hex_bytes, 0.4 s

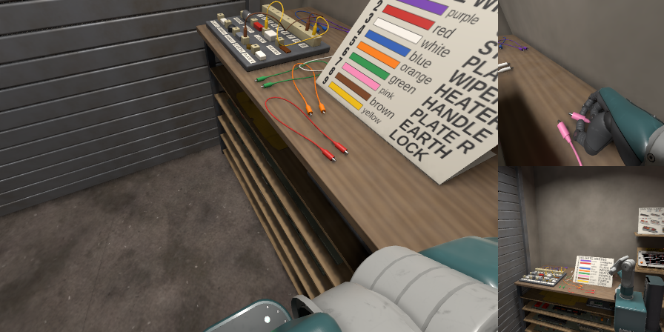R 587 369 544, -42 84 33, 61 -1 79, 1, tips 17 35 105, 18 57 108, 6 45 63, -10 42 56, -22 42 51. Base. Head -25 52. Camera 1219, 0 79 61, 100 0 0

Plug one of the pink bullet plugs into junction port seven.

84876961D7F37EA7FAFE67E87828577DB86685880080F7ED8008008007FB7FF7F3800800800800800
